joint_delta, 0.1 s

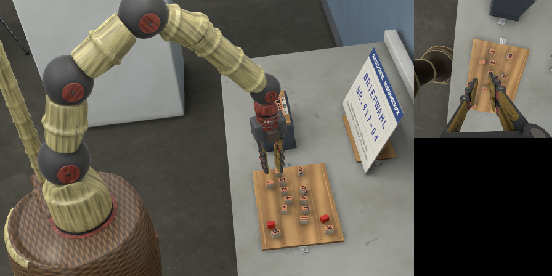R joints 3 18 33 93 1 35 96, 582 -29 130, 1 1 -100, 99 -17 1, 26. Torso joints 279. Camera 6 -1232 1385, 24 73 -64, 90 -41 -13

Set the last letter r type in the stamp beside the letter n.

R561490517524493476415500
